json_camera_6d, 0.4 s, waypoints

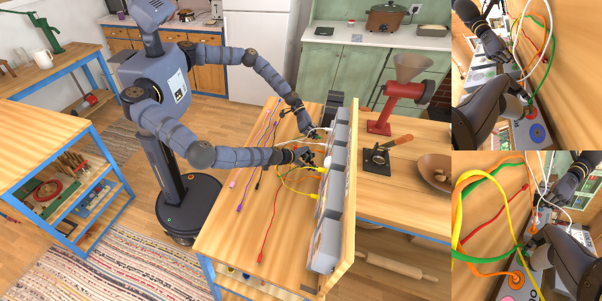R 377 69 995, 81 57 12, 37 -67 64, 2, tips 15 35 124, 16 58 126, 7 45 63, -10 43 56, -22 42 51. L 441 -71 1130, 80 59 14, 38 -67 64, 2, tips 14 -34 125, 16 -57 126, 7 -45 63, -10 -43 57, -22 -42 51. Base. Camera 1691, -7 -71 -70
{"right": {"position": [0.377, 0.069, 0.995], "rotation": [-0.446, 0.474, 0.759, 0.374, -0.672, 0.639], "gripper": 0.002, "thumb": [0.015, 0.035, 0.124], "index": [0.016, 0.058, 0.126], "middle": [0.007, 0.045, 0.063], "ring": [-0.010, 0.043, 0.056], "little": [-0.022, 0.042, 0.051]}, "left": {"position": [0.441, -0.071, 1.130], "rotation": [-0.470, 0.453, 0.758, 0.383, -0.669, 0.637], "gripper": 0.002, "thumb": [0.014, -0.034, 0.125], "index": [0.016, -0.057, 0.126], "middle": [0.007, -0.045, 0.063], "ring": [-0.010, -0.043, 0.057], "little": [-0.022, -0.042, 0.051]}, "base": [0.000, 0.000, 0.000]}

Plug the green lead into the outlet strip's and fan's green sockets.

{"right": {"position": [0.388, 0.072, 0.991], "rotation": [-0.445, 0.474, 0.760, 0.374, -0.673, 0.639], "gripper": 0.000, "thumb": [0.015, 0.044, 0.121], "index": [0.017, 0.050, 0.124], "middle": [0.007, 0.045, 0.063], "ring": [-0.010, 0.043, 0.056], "little": [-0.021, 0.042, 0.051]}, "left": {"position": [0.441, -0.072, 1.130], "rotation": [-0.470, 0.454, 0.757, 0.383, -0.669, 0.638], "gripper": 0.000, "thumb": [0.015, -0.043, 0.122], "index": [0.017, -0.049, 0.123], "middle": [0.007, -0.045, 0.063], "ring": [-0.010, -0.043, 0.057], "little": [-0.022, -0.042, 0.051]}, "base": [0.000, 0.000, 0.000]}
